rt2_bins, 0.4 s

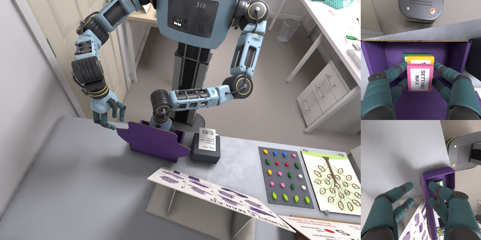R 560 -133 994, 4 17 -98, -98 19 0, 28, tips 19 -22 131, 19 22 131, -19 22 131, -19 -22 131. L 479 25 868, -1 1 -100, -7 100 1, 44, tips 18 29 131, 19 -31 131, -19 -31 131, -19 30 131. Base. Camera 880 176 1582, -58 -11 -81, -32 94 10

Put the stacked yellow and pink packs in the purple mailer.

0 128 128 128 128 128 128 190 128 128 128 128 128 128 128 128 128 128 128 128 129 125 94 128 128 128 188 128 128 128 128 128 128 128 128 128 128 128 128 128 128 128
